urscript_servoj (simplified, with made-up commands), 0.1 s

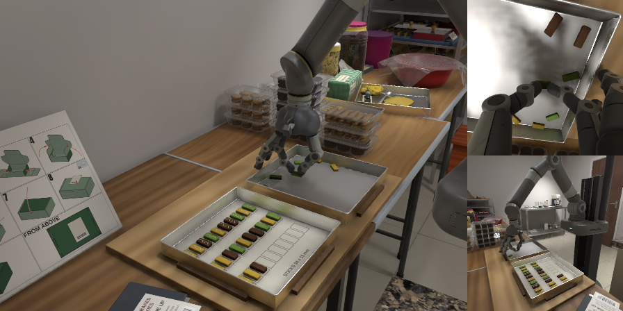R joints -9 34 -11 111 -1 43 -35, 568 1 62, -1 0 -100, 96 27 -1, 8, tips 0 -18 175, 30 97 175, 0 13 177, -30 100 175. Torso joints 666. Camera -60 897 608, 63 -65 -43, -72 -69 -1
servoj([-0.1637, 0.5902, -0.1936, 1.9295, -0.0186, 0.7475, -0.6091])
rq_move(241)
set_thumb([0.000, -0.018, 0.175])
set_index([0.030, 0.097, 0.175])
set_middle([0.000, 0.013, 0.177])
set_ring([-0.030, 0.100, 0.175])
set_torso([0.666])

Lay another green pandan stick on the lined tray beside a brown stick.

servoj([-0.1725, 0.5792, -0.1956, 1.9377, -0.0218, 0.7510, -0.6019])
rq_move(255)
set_thumb([0.000, -0.014, 0.174])
set_index([0.030, 0.094, 0.176])
set_middle([0.000, 0.008, 0.175])
set_ring([-0.030, 0.099, 0.175])
